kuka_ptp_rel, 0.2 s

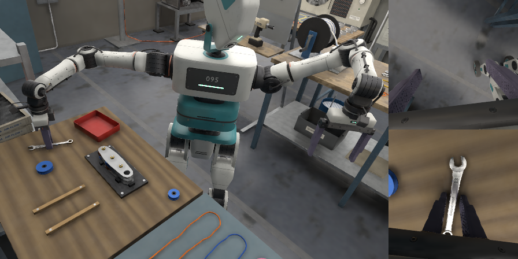R joints 118 100 -120 86 -95 87 50, 311 -636 13, 0 0 -100, -89 -46 0, 26. L joints -11 125 19 96 124 -90 15, 398 429 242, 0 0 -100, 0 -100 0, 128. Torso joints 367. Base. Camera 1155 -7 845, -79 -3 -61, -11 99 9

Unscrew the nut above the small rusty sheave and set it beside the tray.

R: PTP_REL {A1 0.14, A2 0.12, A3 1.03, A4 0.24, A5 -0.18, A6 1.16, A7 0.05}
L: PTP_REL {A1 0.04, A2 -0.05, A3 -0.03, A4 0.01, A5 -0.03, A6 -0.01, A7 -0.02}
